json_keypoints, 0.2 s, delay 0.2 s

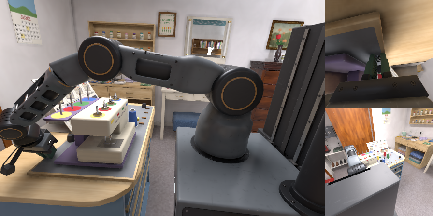R 651 -61 32, 2 -50 -87, 100 5 0, 13. Base. Camera 198 402 406, 7 -94 -33, -100 -9 5
{"arm": {"points": [648.6, -1.1, 135.9, 635.1, -61.5, 31.8, 667.6, -60.0, 31.8]}, "base": [0.0, 0.0, 0.000]}

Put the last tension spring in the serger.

{"arm": {"points": [649.5, 9.6, 156.1, 642.0, -50.5, 52.1, 661.9, -49.7, 52.1]}}
